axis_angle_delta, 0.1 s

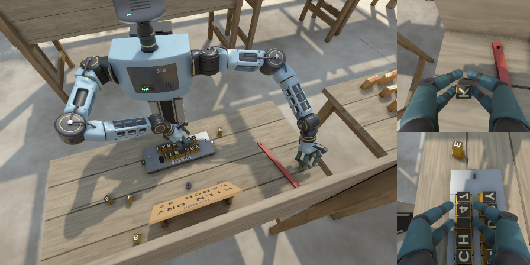R 249 109 927, -12 52 -85, 98 21 -1, 34, tips 19 -25 131, 19 25 131, -19 26 131, -19 -26 131. L 447 679 912, 51 18 -84, 33 -94 0, 6, tips 19 13 128, 19 -9 127, -19 -19 131, -19 20 130. Base. Camera 780 124 1791, -54 5 -84, 11 99 -1

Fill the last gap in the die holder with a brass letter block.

right position: 0.0 0.0 4.3; gripper: 3.5; thumb: 0.0 0.0 0.0; index: 0.0 0.1 0.0; middle: 0.0 0.1 0.0; ring: 0.0 0.0 0.0
left position: 0.1 -0.1 4.1; gripper: 0.6; thumb: 0.0 0.1 0.0; index: 0.0 0.1 0.0; middle: 0.0 1.2 -0.3; ring: 0.0 -1.1 -0.3
base: 0.0 0.0 0.0
